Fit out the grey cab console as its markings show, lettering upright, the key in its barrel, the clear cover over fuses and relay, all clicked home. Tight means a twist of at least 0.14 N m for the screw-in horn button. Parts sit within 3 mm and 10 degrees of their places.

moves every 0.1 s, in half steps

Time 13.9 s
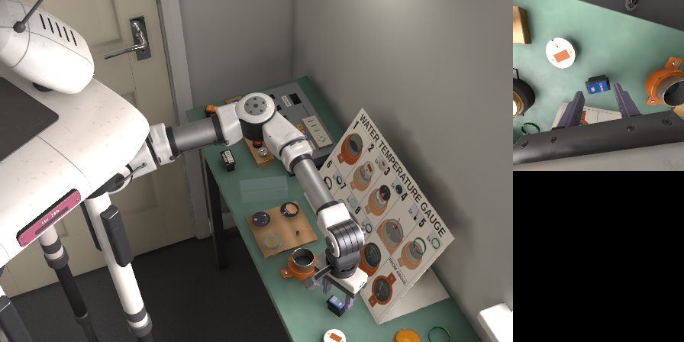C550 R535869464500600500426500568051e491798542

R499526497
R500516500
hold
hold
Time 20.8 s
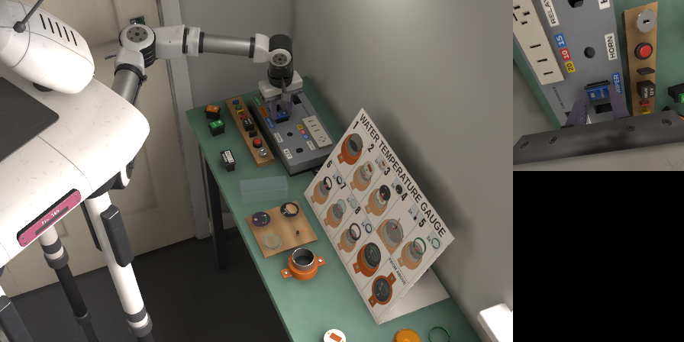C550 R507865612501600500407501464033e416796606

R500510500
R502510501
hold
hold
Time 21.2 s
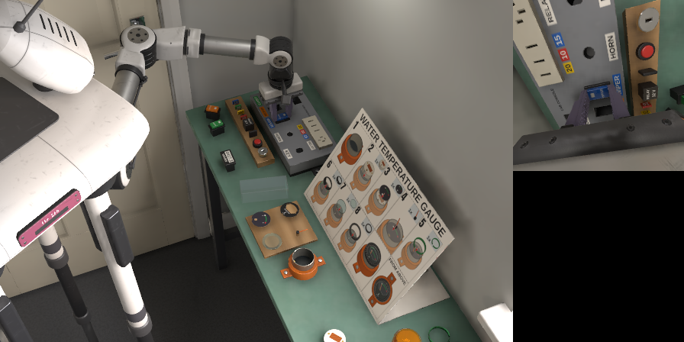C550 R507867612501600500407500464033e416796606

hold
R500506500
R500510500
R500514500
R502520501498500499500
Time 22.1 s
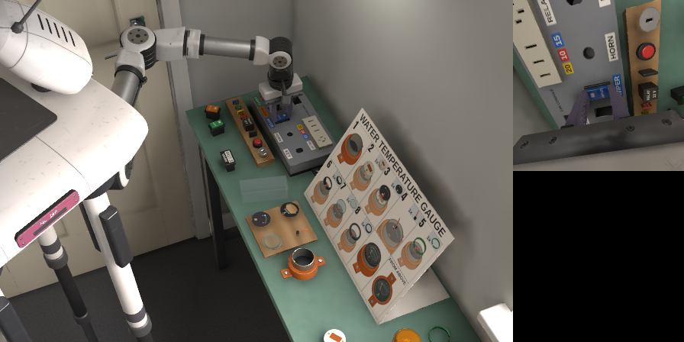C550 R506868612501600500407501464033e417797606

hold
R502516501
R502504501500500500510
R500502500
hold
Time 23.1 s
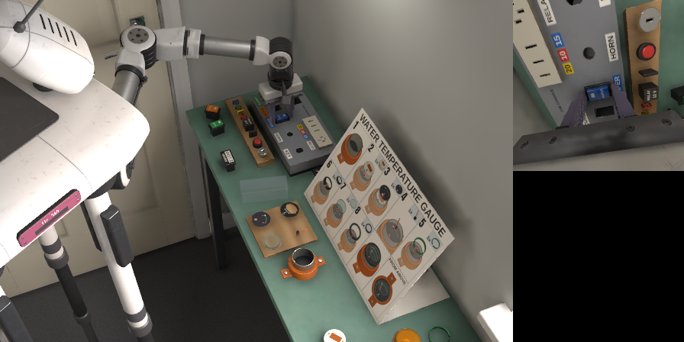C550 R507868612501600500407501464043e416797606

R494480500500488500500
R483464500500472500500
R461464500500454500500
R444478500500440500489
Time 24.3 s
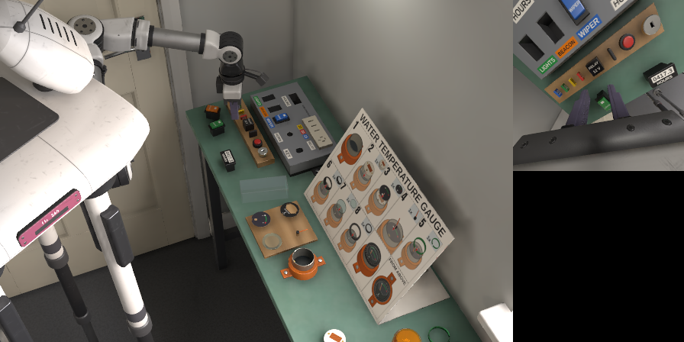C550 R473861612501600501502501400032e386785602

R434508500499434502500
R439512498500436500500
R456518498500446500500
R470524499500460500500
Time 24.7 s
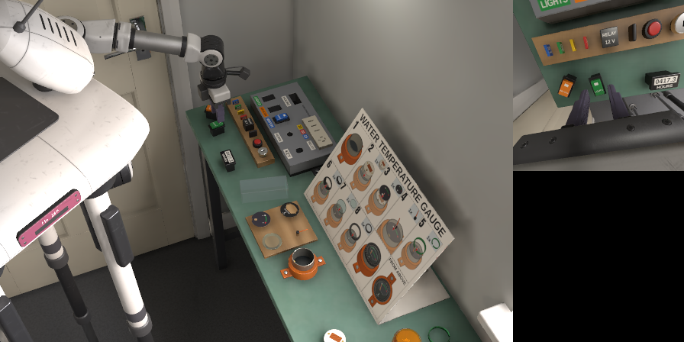C550 R462864611501600501540500408032e375782598

R487518501499478502500
hold
hold
hold
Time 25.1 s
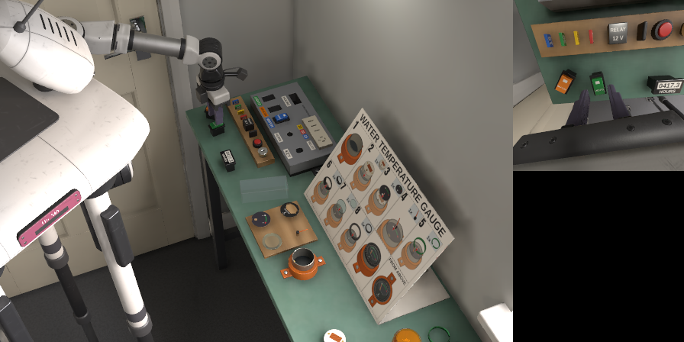C550 R460866612500600500549500413032e374782598

R500516500500502500500
R500530500500504500500
R500534500
R503526499
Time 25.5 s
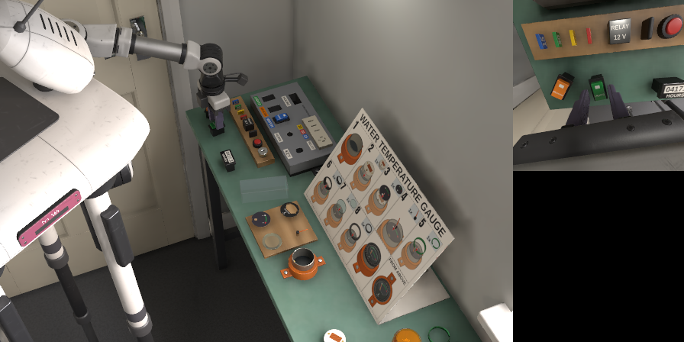C550 R460871612500600500547500412032e375785599

R500514500
R500504500
hold
R500500500500502500468
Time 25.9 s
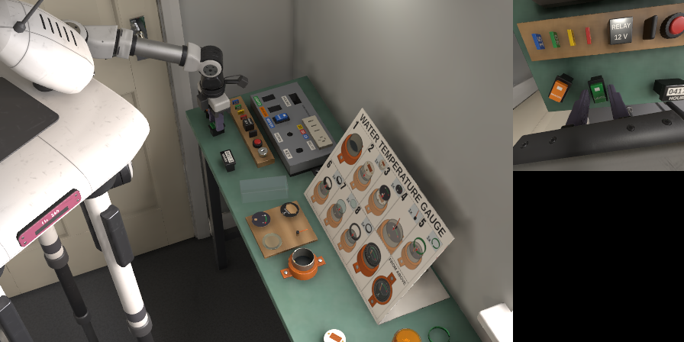C550 R461872612500600500547500412032e375786599

R500500500
hold
hold
hold
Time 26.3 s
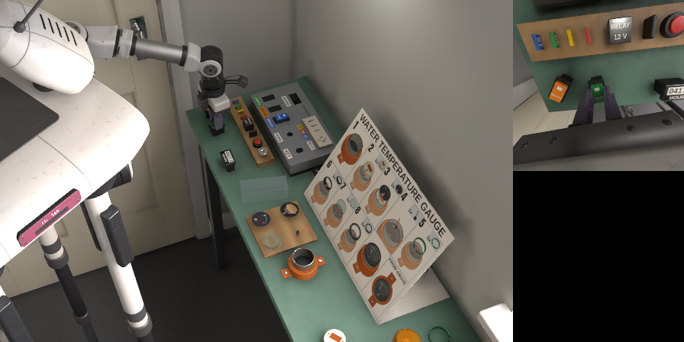C550 R461872612500600500546500411018e375786599

hold
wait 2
R502478501
R507456505
R520442514500504500500
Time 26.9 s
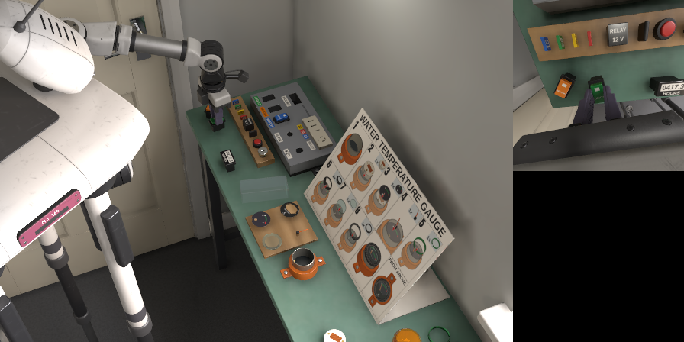C550 R461866612500600500546500411018e375783599

R540442524500506500500
R561452536500506500500
R576466546500506500500
R585476552501506498500
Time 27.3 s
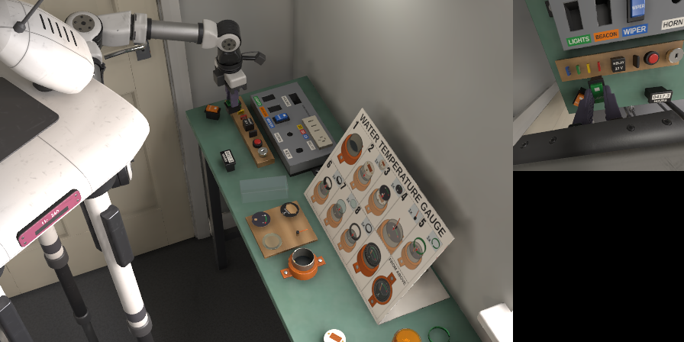C550 R475857620500600500542500409018e385781601

R585480552501506498500
R582484548503506499500
R578488547502506501500
R568500541
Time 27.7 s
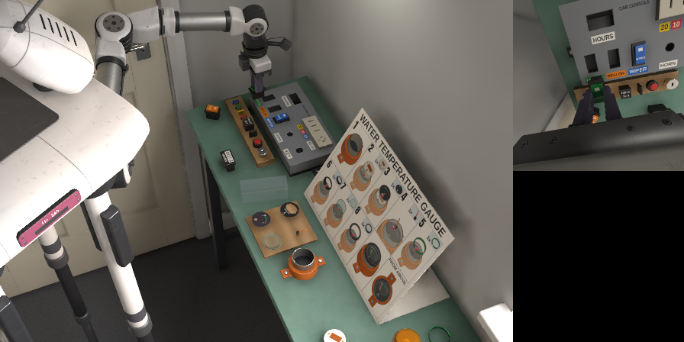C550 R492854630500600500538500408018e403784604

R554512533501504498500
R535522522503504499500
R517526511
R507520505
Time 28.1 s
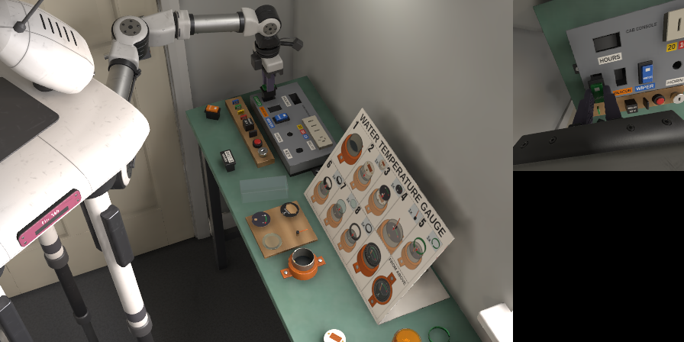C550 R498859634500600501536501407018e413788605

hold
hold
hold
R498502499
R498506499
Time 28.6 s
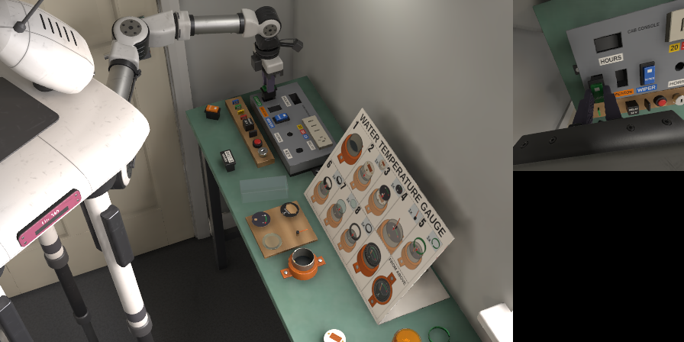C550 R498859634500600501536501407018e413789605

R498510499500502500500
R500510500
R500510500
R500510500
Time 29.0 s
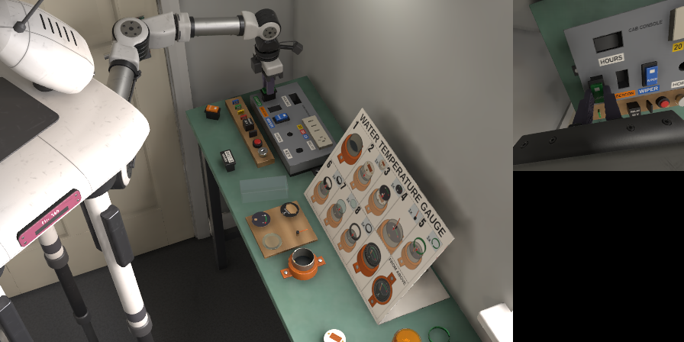C550 R498862634500600501536501407018e413790605

R500510500
R500512500
R500510500
R500510500
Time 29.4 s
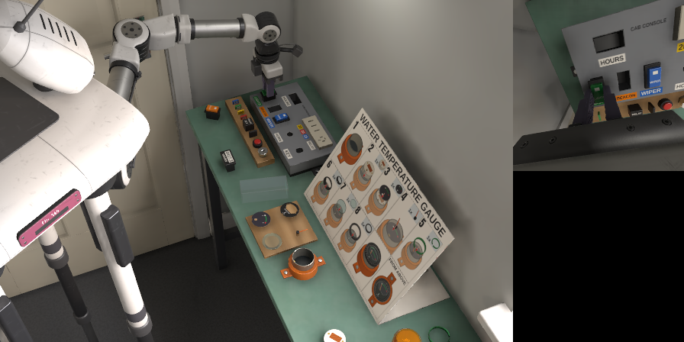C550 R498864634500600501535501407018e413791605

R500510500
R500512500
R500510500
R500510500
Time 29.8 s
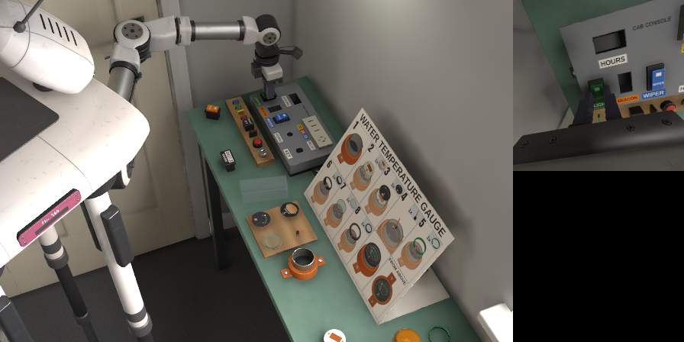C550 R498866634500600501535501407018e413792606

R500508500
hold
hold
hold
R500506500
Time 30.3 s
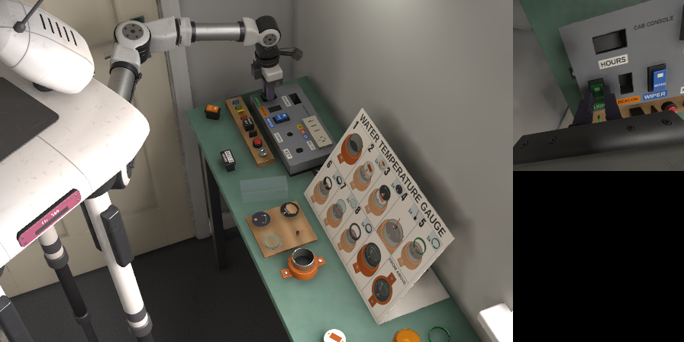C550 R498867634500600501535501407018e413793606

R500512500
R500516500
R500522500
R500530500498500499500
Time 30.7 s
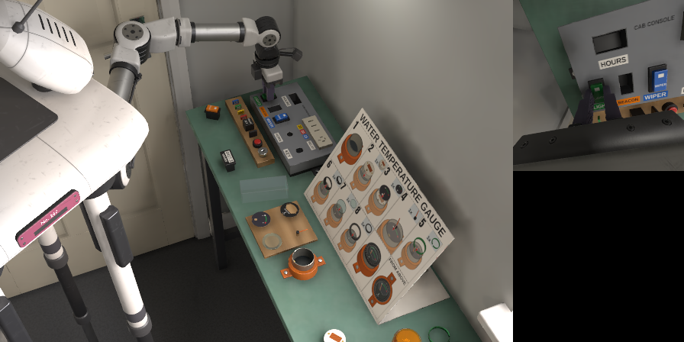C550 R498867634500600501536501407018e413793606

R500534500
R500536500
hold
hold
R500518500
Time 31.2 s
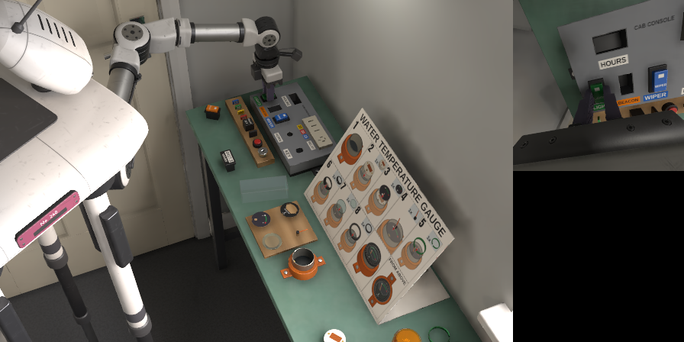C550 R498868634501600501536500407018e413794606

R500504500500500500510
R500500500
hold
hold
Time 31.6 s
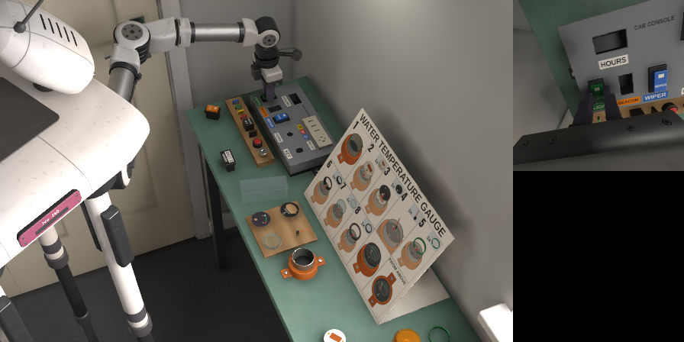C550 R498868634501600501536500407022e412793606

hold
hold
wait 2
R494480500499492502500
R482464497499482502500
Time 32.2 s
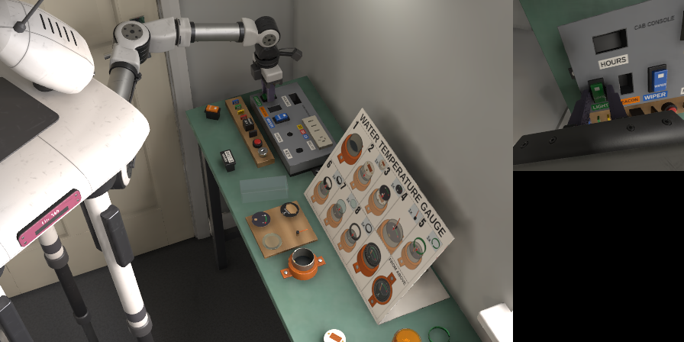C550 R497866634500600501538500407028e412792606

R453464493500466500500
R426478487500454500519
R405490485500444500500
R399498483498440499500
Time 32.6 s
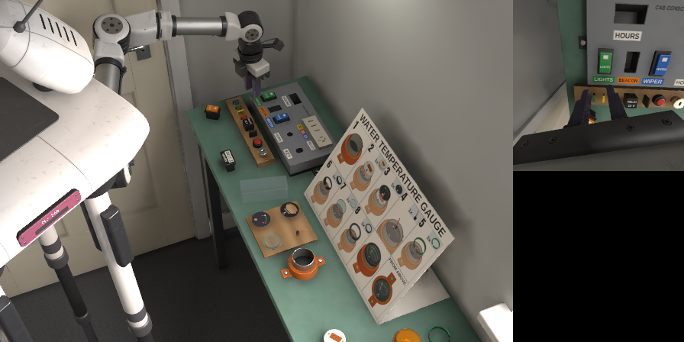C550 R484861632500600501564501423028e398785604

R399502483497440501500
R406504483497442501500
R418508486499448502500
R431514489500456500500
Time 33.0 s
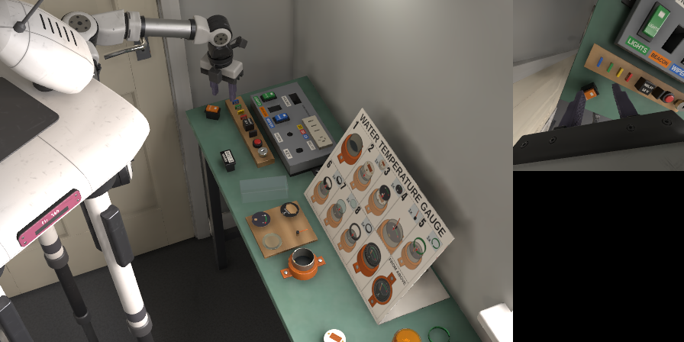C550 R464862629500600500590500456047e381780600

R452520492500468500500
R472524496499476502500
R488516498
R498506499498496499500
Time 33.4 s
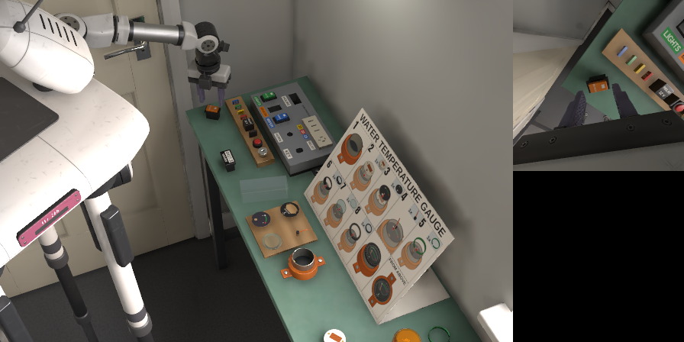C550 R457866628500600500596500473047e376780598

hold
R500500500500500500500
hold
R500502500
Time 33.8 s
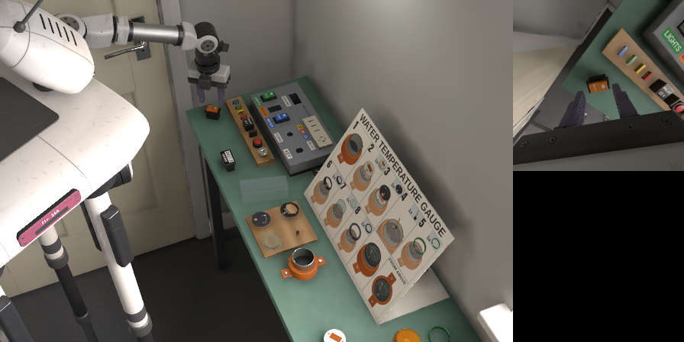C550 R457866628500600500596500473047e375780598

R500516500
R500530500
R500532500
R500526500
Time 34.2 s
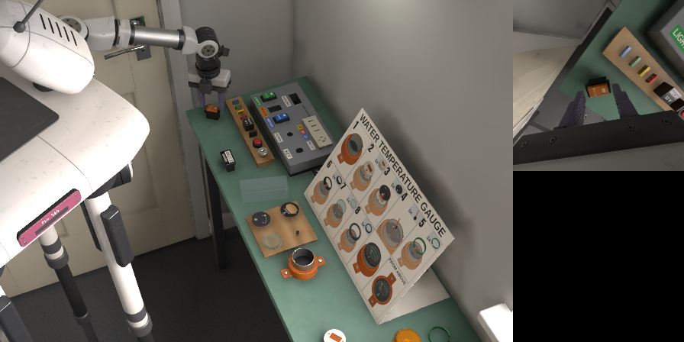C550 R457870628500600500596500473047e376782599

hold
R500506500
R500500500
R500500500500502500460
R500500500500502500460
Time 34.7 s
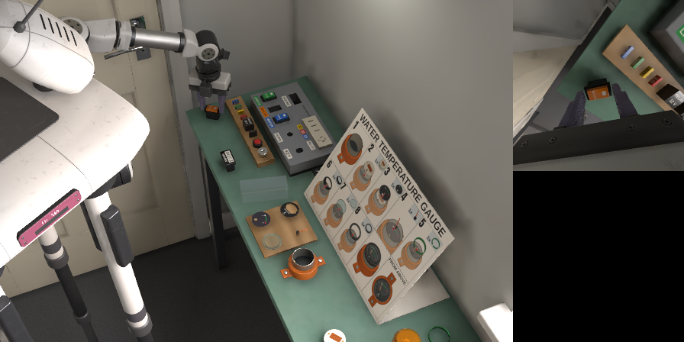C550 R457872627500600500596500473047e376783599

R500500500500500500460
hold
hold
R500500500500500500466
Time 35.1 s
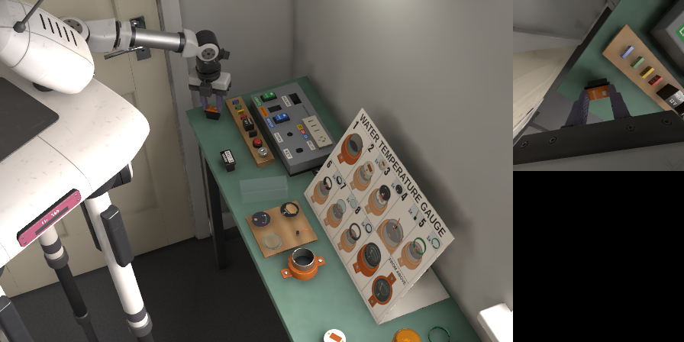C550 R457872627500600500596500472033e376783599

hold
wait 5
R503478499500494500500
R509456499500488500500
R529442498500480500500
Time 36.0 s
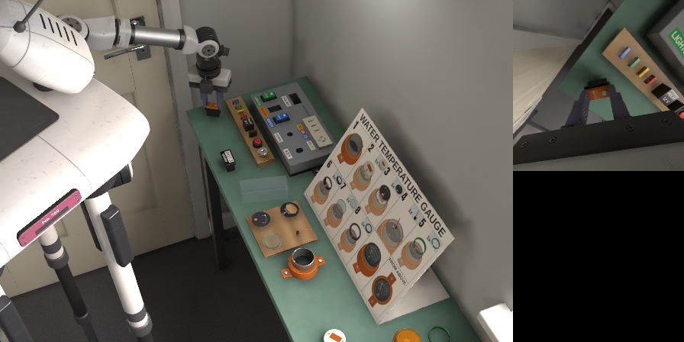C550 R458868627500600500597500476033e376781598

R551440496500474500500e531494508
R574448492500470500500e547512518
R589462491500466500500e569508520
R598470490502466501500e586494516
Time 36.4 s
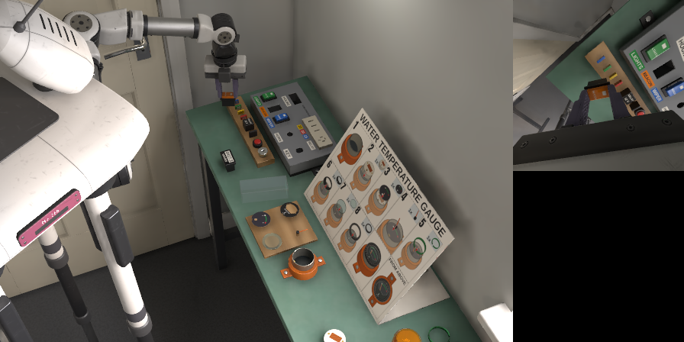C550 R472857626500600500600500497033e386780601

R600474491502466501500
R596482490500466500500
R591494492500468500500
R580508492500474500500
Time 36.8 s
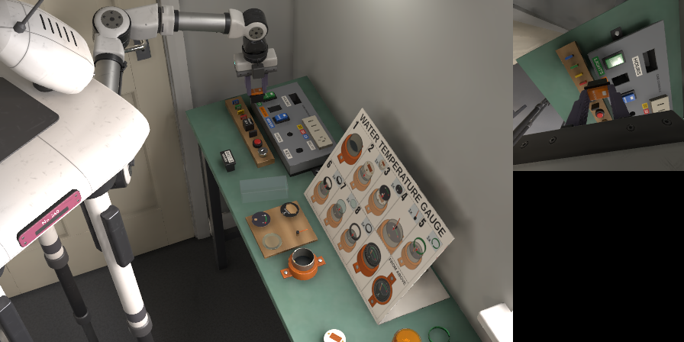C550 R492853624500600500598500522033e405780603

R564518495500478500500
R542526497501482498500
R522528498501486498500
R509520499
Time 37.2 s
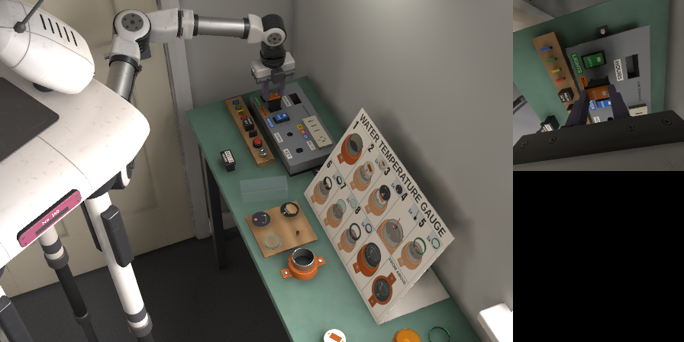C550 R502858623500600500594500535033e415783603

R503506499
hold
hold
hold
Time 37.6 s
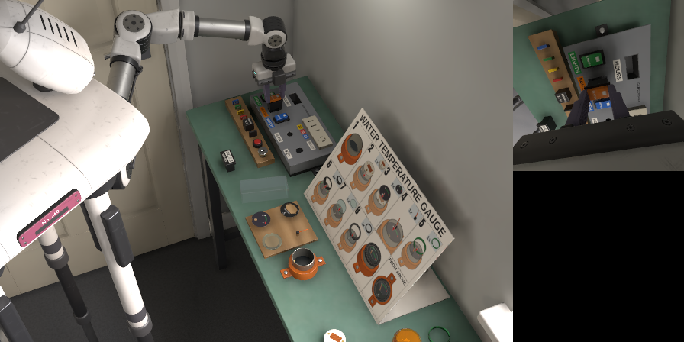C550 R502859623500600500593500535033e415783603

R500504500502500501500
R502508501
R502510501
R500510500
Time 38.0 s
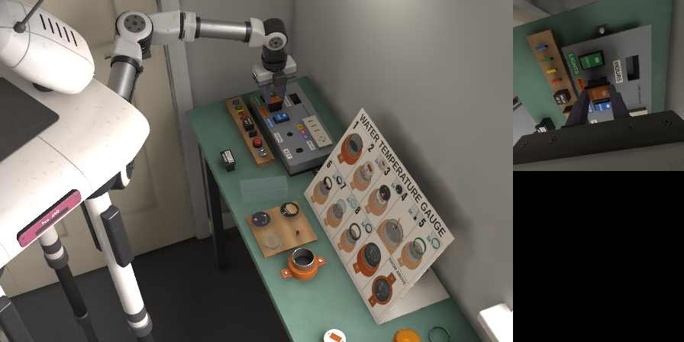C550 R502861623500600501593500536033e415783603

R500510500
R500510500
R500510500
R500510500
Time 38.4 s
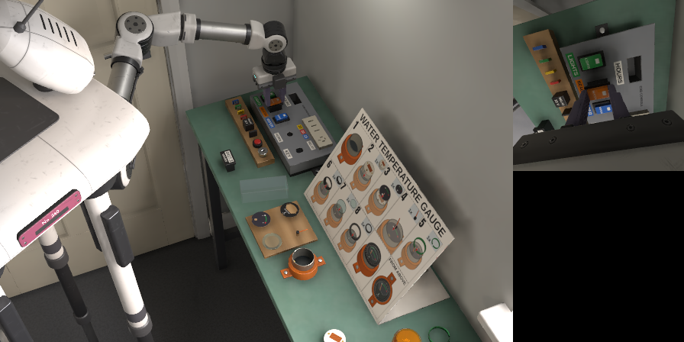C550 R502863623500600501593500536033e416784604

R500510500
R500512500
R500512500
R500510500
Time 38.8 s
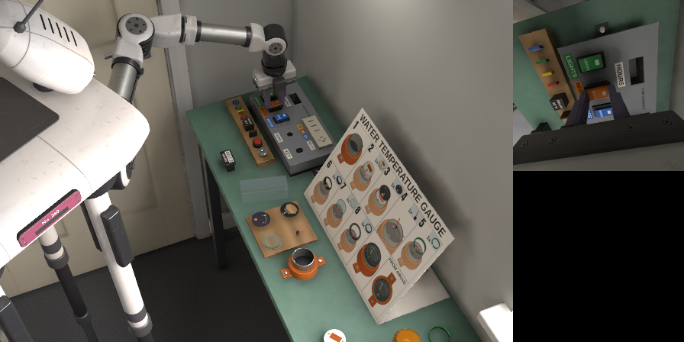C550 R502865623500600501593500536033e416786604

R500510500
R500510500
hold
hold
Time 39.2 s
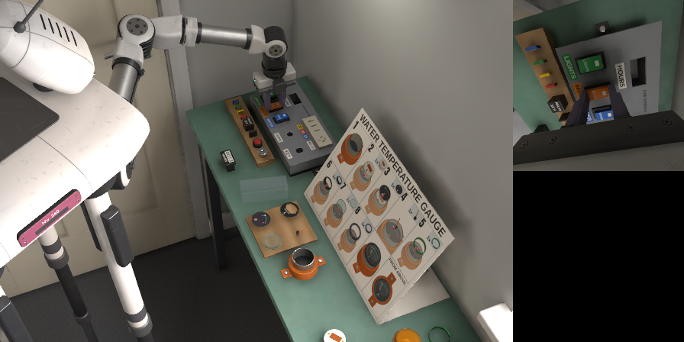C550 R502867623500600501593500536033e416787604

hold
R500506500
R500512500
R500516500
R500524500
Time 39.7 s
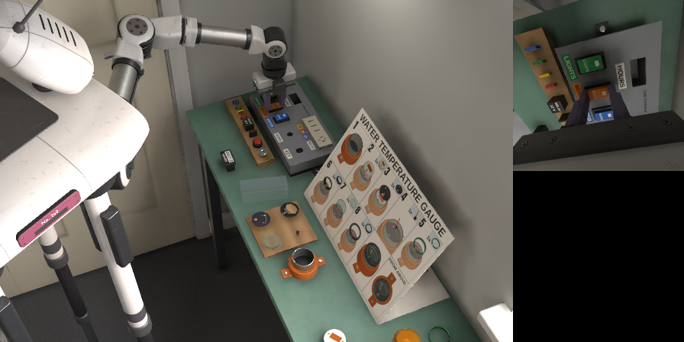C550 R502867623500600501593499536033e416787604

R500530500
R500536500
hold
hold
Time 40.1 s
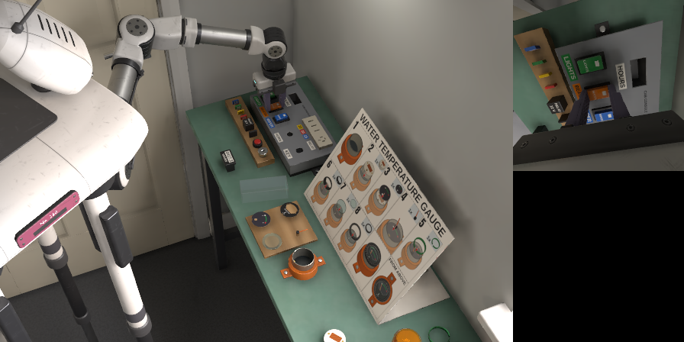C550 R502867623500600501593499536033e416787604

R500518500
R500504500500500500510
R500502500
R500500500
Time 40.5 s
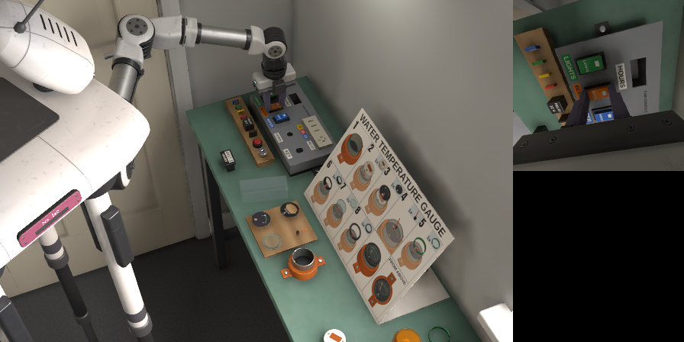C550 R502867623500600501593499536033e416787604

hold
hold
hold
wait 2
R496480494
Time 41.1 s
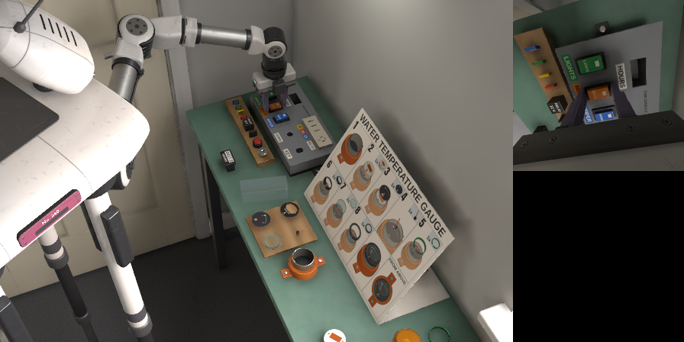C550 R502867623500600501593499536043e416787604

R487462482
R470464461
R451480436497500501500
R440492421497502501500e438476495
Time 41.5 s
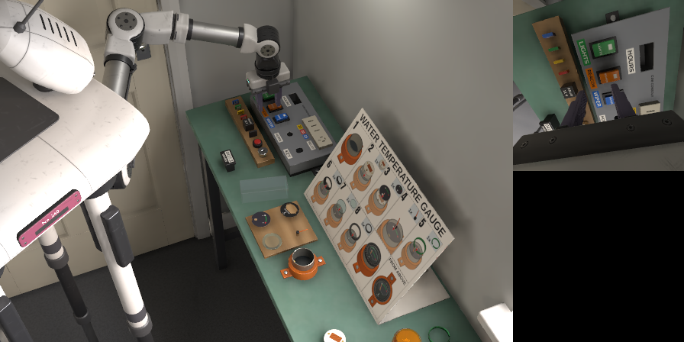C550 R497861615500600501593499535043e409780603

R434500415e429500501
R433502412500502500500e434504498
R432504414e441494492
R434502415497502501500e443504493
